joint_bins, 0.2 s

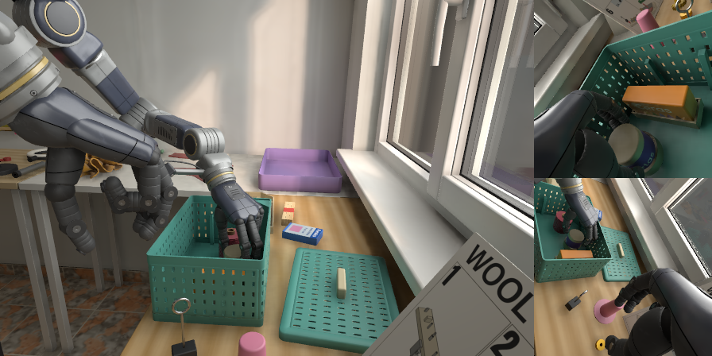R joints 78 55 -74 119 73 -82 -14, 402 -220 253, 0 0 -100, 71 71 0, 38, tips 15 20 124, 24 73 126, 7 73 125, -10 40 66, -22 39 60. L joints 57 42 -100 92 45 -42 -5, 475 77 59, 7 -8 -99, -70 70 -10, 55, tips 15 -10 125, 24 -80 126, 7 -80 125, -10 -43 56, -22 -42 51. Torso joints 647. Base. Camera 560 -504 403, -5 95 -30, 100 6 2

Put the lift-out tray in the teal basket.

128 128 128 128 128 128 128 100 128 128 128 128 128 128 128 128 128 128 128 128 128 128 128 128 130 130 131 129 125 129 159 127 125 128 128 128 128 128 128 128 128 128 130 128 129 132 128 128 128 128
